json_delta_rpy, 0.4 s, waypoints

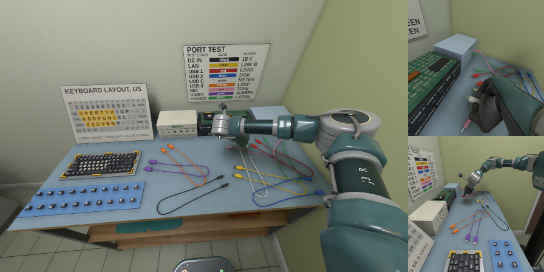R 598 -204 68, 41 0 -91, -1 -100 -1, 1, tips 18 35 106, 18 58 108, 7 44 64, -10 42 58, -21 41 52. Base. Head -4 45. Camera 134 -10 569, 70 -5 -71, -7 -100 0

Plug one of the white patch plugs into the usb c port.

{"arm": {"position": {"x": 26.8, "y": 30.4, "z": -16.3}, "rotation": {"roll": 0.0, "pitch": 0.1, "yaw": 1.2}, "grip": 0.00, "thumb": {"thumb_x": 0.5, "thumb_y": 3.8, "thumb_z": -1.8}, "index": {"index_x": 0.8, "index_y": -3.7, "index_z": -1.8}, "middle": {"middle_x": 0.0, "middle_y": -0.4, "middle_z": 0.2}, "ring": {"ring_x": -0.3, "ring_y": 0.8, "ring_z": 0.3}, "little": {"little_x": 0.5, "little_y": -0.4, "little_z": 0.2}}}
